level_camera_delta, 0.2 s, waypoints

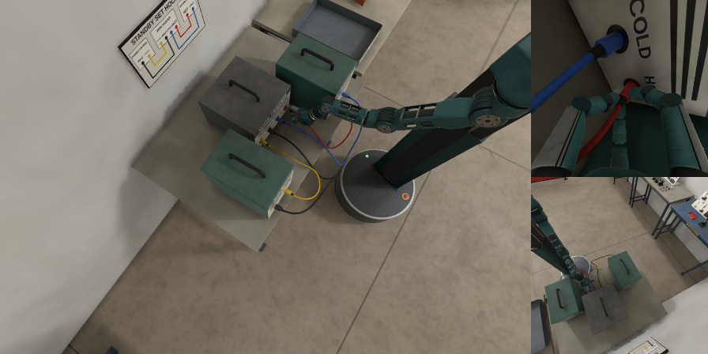R 105 1242 730, -59 59 55, 17 -58 79, 12, tips 0 -9 151, 22 13 151, -8 5 151. Base. Camera 2102, -3 96 29, 100 3 0

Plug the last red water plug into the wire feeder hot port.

R487502510499500499488t500512494i481489491m516491489 B500500500
